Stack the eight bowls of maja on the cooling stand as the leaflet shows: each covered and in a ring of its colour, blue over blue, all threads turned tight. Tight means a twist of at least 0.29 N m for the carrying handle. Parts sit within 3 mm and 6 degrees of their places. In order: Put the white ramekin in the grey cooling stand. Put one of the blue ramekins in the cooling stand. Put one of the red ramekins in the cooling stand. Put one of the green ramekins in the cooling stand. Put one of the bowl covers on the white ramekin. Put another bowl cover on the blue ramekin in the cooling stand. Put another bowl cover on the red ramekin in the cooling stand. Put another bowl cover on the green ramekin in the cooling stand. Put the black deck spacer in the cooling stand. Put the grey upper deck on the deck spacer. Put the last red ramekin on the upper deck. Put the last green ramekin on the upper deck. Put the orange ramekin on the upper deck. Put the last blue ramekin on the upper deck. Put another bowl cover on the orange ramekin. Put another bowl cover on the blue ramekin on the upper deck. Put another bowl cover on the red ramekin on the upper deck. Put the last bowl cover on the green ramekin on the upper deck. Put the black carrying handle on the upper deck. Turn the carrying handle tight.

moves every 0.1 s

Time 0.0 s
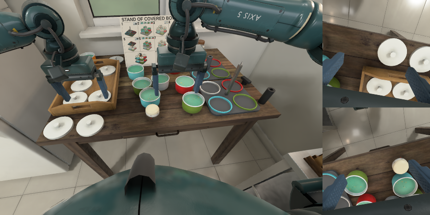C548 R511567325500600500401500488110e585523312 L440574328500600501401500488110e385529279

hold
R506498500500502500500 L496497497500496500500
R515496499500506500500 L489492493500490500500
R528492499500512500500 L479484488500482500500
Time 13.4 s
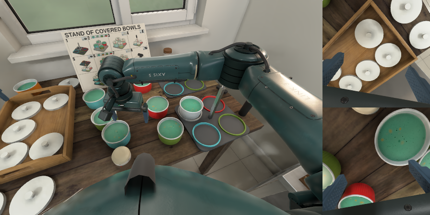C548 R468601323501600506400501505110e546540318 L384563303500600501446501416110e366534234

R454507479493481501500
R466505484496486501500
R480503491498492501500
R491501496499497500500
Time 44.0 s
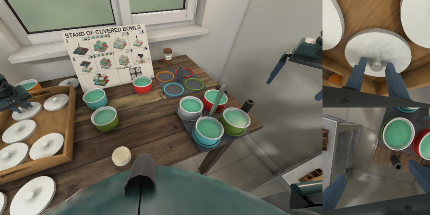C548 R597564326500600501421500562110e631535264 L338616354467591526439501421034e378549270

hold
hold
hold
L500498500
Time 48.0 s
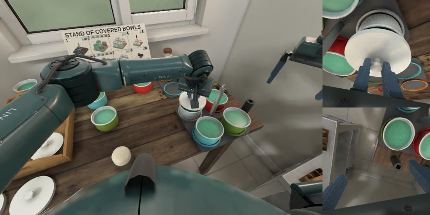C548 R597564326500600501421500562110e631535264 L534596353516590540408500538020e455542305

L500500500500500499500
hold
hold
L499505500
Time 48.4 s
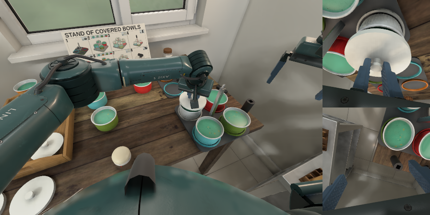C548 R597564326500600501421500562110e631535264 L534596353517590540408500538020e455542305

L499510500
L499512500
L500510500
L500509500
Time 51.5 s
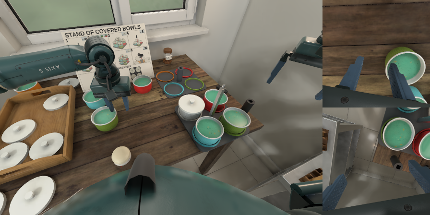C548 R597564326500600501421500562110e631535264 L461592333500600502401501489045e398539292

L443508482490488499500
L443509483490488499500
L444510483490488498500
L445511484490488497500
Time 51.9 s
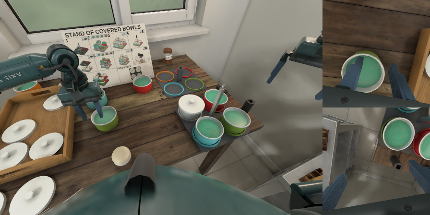C548 R597564326500600501421500562110e631535264 L435597324505599486405501470045e383542278

L445512484490489497500
L445512484490489497500
L445513484491488497500
L445513484491488496500
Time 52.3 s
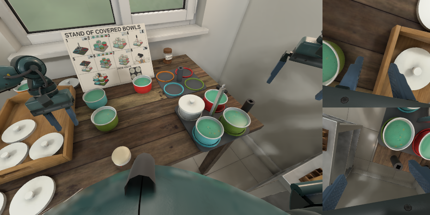C548 R597564326500600501421500562110e631535264 L412602318513596475411500454045e375544265

L446512484491488496500
L447512485492489496500
L455510487493490496500e494498485
L466508490495493497500
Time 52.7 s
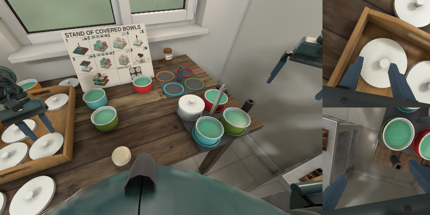C548 R597564326500600501421500562110e631535264 L394606312523592468418500442045e371544256

L480504495497496499500
hold
hold
L500500500500500500500
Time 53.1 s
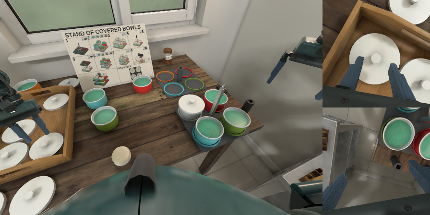C548 R597564326500600501421500562110e631535264 L388607311525591466420500439045e371544256

hold
hold
L502509497501500500500
L504519494
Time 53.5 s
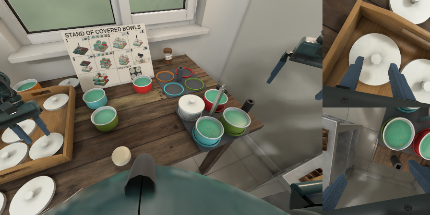C548 R597564326500600501421500562110e631535264 L389608310526591467421500439045e370545255

L505523492
L505519493
L504511496
hold
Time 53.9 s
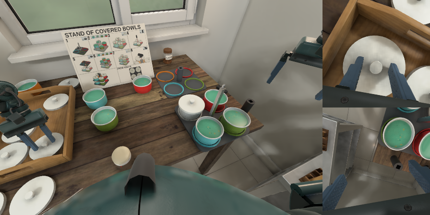C548 R597564326500600501421500562110e631535264 L391616308526591467421500439045e370547254

hold
L500500500500500500467
hold
hold
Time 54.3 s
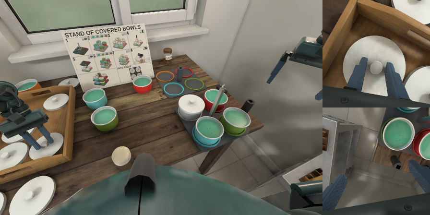C548 R597564326500600501421500562110e631535264 L391616308526591467421500439027e370547254

hold
hold
hold
L499498500
L499489500
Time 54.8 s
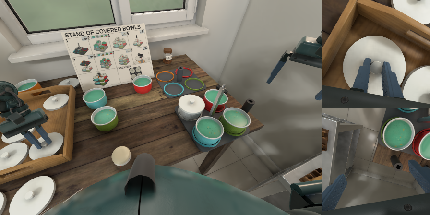C548 R597564326500600501421500562110e631535264 L390615307526591467421500439020e370547254

L501476501
L508462501500499500500
L517454501500497500500
L533461502500494500500
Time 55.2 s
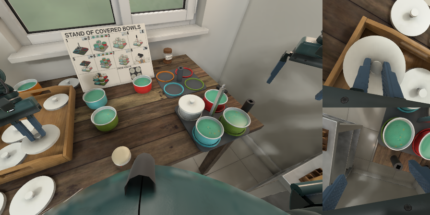C548 R597564326500600501421500562110e631535264 L394602308526591468422501438020e369543252

L548475503500491500500
L557489505499489499500
L560496505499488499500e506498517
L561500505500488499500
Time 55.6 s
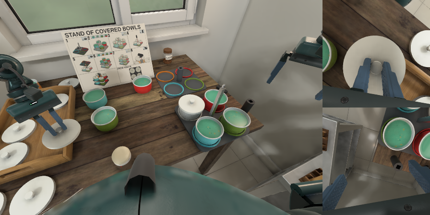C548 R597564326500600501421500562110e631535264 L419595310531591472433500426020e371542256

L561500505501489500500
L560501505500489500500
L560501506500488499500
L561501505500488499500
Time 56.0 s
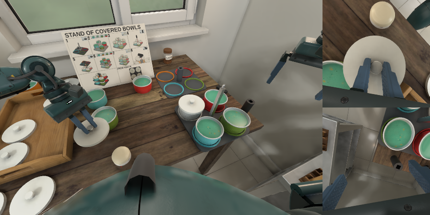C548 R597564326500600501421500562110e631535264 L440595312535591477444500417020e375544266

L560500505500488499500
L560500506501488500500e523502532
L560500506501488500500e525500532
L560500505500488500500e529500533
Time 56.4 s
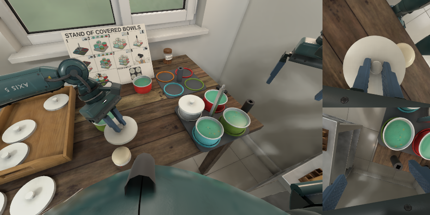C548 R597564326500600501421500562110e631535264 L469596314538591484461500408020e385545279

L560500505500488499500e533499533
L560501506500488499500e537501532
L560501506501489500500e539501530
L560500506501489500500e544500529
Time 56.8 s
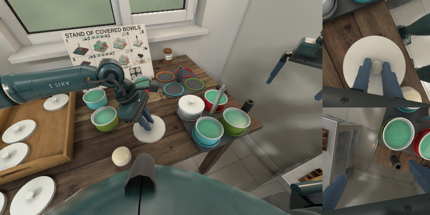C548 R597564326500600501421500562110e631535264 L494596317541591490476500403020e400545293

L559500506501488500500e546498526
L559500506500488499500e549498523
L560500506500488499500
L559500507501488500500
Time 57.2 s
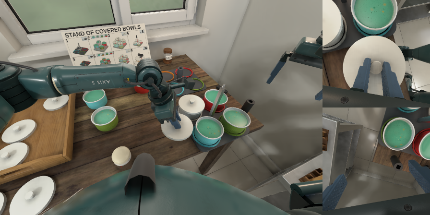C548 R597564326500600501421500562110e631535264 L515596319542591496491500400020e420544302

L559500507501488500500
L558501506501488500500
L555501506501489500500
L543500505501491500500
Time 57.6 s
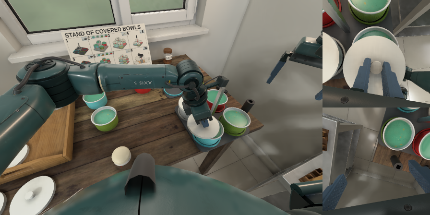C548 R597564326500600501421500562110e631535264 L539596321542591503507500400020e443543306

L529500504501494499500
L514500503
L504500502500499500500
hold
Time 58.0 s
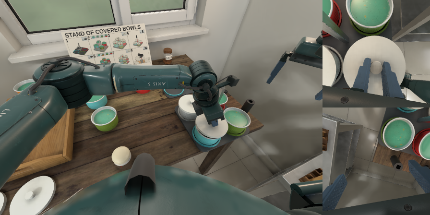C548 R597564326500600501421500562110e631535264 L547596322542591506513500401020e451543306

hold
L500505501
L500510502
L500512502
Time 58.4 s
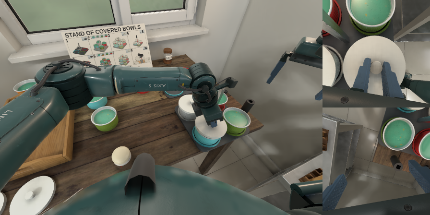C548 R597564326500600501421500562110e631535264 L547599322542591506513500401020e451544306

L500510501
L500509500
L500508499
L500505500
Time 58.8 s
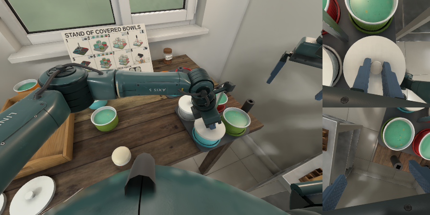C548 R597564326500600501421500562110e631535264 L547602322542591506513500401020e451546305

hold
L500501500
hold
L500501500499500500516
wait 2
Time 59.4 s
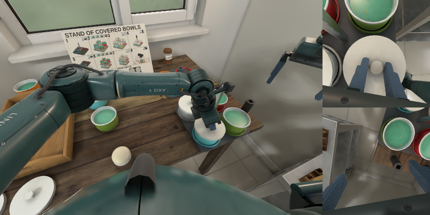C548 R597564326500600501421500562110e631535264 L547602322542591505513499401032e451547305

hold
L499498500
L496490500
L490483500
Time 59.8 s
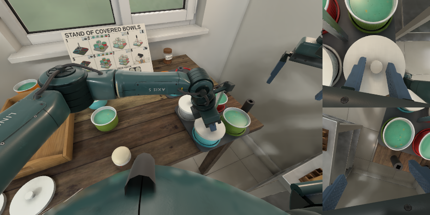C548 R597564326500600501421500562110e631535264 L547601322542591505513499401036e450546305

L472486501500501502500
L454496501500502503500
L444501502500502503500
L442503501499502504509
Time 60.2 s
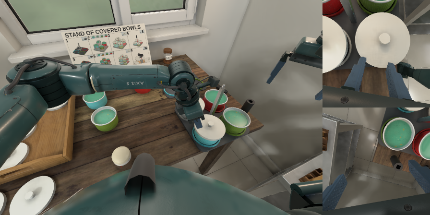C548 R597564326500600501421500562110e631535264 L531598323540592505511500401036e436543306

L442503501499502504500
L442503500499503504500
L441503501500503504500
L441503501499502504500
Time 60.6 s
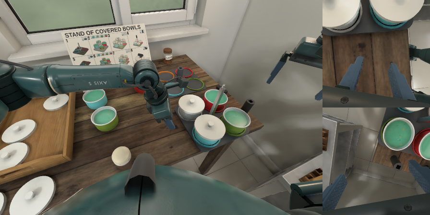C548 R597564326500600501421500562110e631535264 L507598323535594503507501400045e416542301

L441504501499502505500e456493480
L442503501499502504500
L442502501500503504500
L442503501500503504500
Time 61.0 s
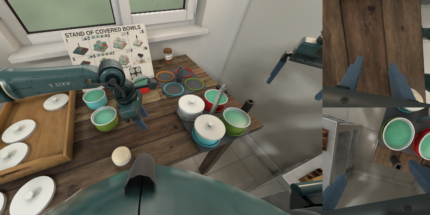C548 R597564326500600501421500562110e631535264 L482600323530595502504500400045e398541292

L442503501500502504500
L442503501499502504500
L442502501499502505500
L442502501500502504500
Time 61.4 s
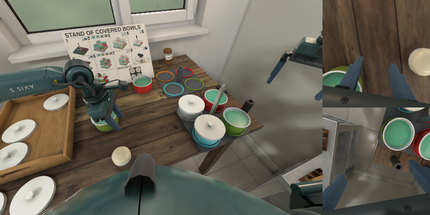C548 R597564326500600501421500562110e631535264 L461601323525597501501500400045e385540279

L442502501500502504500e477496470
L441503501500502504500e480495471
L441503501500502504500
L442503501500502504500
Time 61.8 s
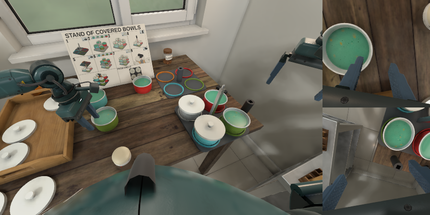C548 R597564326500600501421500562110e631535264 L434602324519598500498501400045e375539267

L442502501500502504500
L442502502500502504500
L442503501500502504500
L442503501500503504500
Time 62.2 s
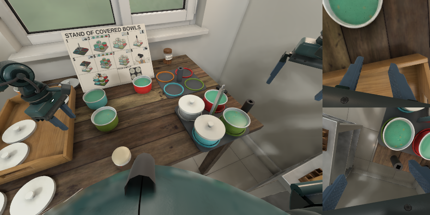C548 R597564326500600501421500562110e631535264 L409603324514599500495500400045e371540257

L442502501500503505500
L442502502500502505500
L442502501500502504500
L442503501501502504500e497497494
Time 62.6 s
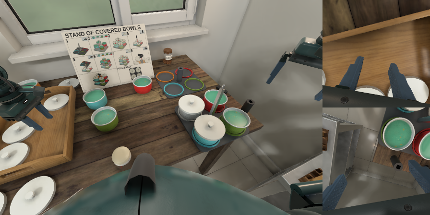C548 R597564326500600501421500562110e631535264 L385604324509600499491500400045e369540251

L442502501501502504500
L442502502501502504500
L443502502500502504500
L447504502500502504500
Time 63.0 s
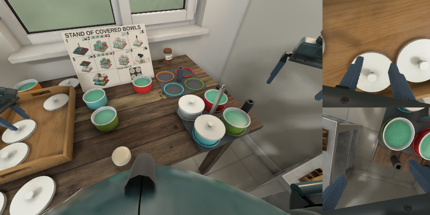C548 R597564326500600501421500562110e631535264 L361605324504600500489500401045e369539251

L464509501
L481514500501501502500
L493510501
hold
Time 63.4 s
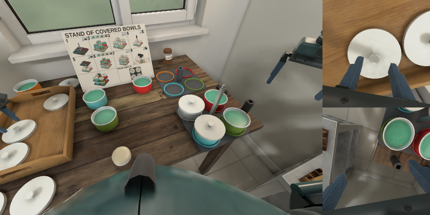C548 R597564326500600501421500562110e631535264 L351609324501600500487500401045e370541253

hold
L501500500
L501502500
L501509501500500501500
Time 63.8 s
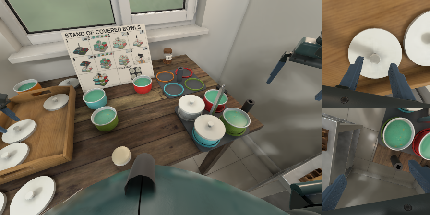C548 R597564326500600501421500562110e631535264 L351609325501600500487501401045e370541253

L501517502
L500521501
L500518500
L500511500
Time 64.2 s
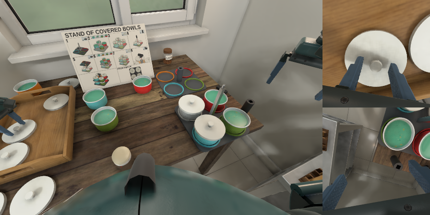C548 R597564326500600501421500562110e631535264 L351616325500600500487500401045e370543255

hold
hold
L500500500500500500467
hold
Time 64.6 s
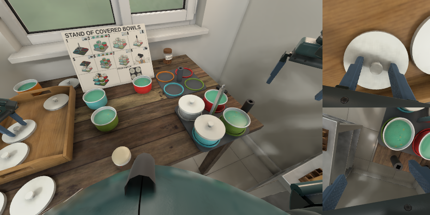C548 R597564326500600501421500562110e631535264 L351617325500600500487500401043e371544255

hold
hold
hold
hold
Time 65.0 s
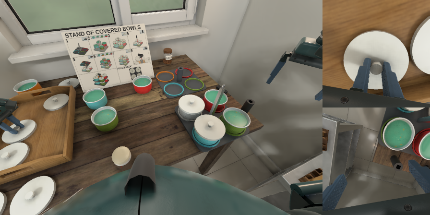C548 R597564326500600501421500562110e631535264 L351617325500600500487500401020e371544255

L500498500
L500491500
L503482501
L515476505500501500500
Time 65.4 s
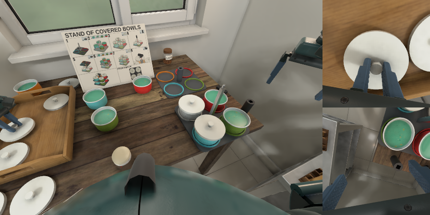C548 R597564326500600501421500562110e631535264 L352612326500600501487500401020e370543255

L529475509500502500500
L540477513500502500500e501490505
L546481515500503500500e503491509
L548484516500503500500e504493513
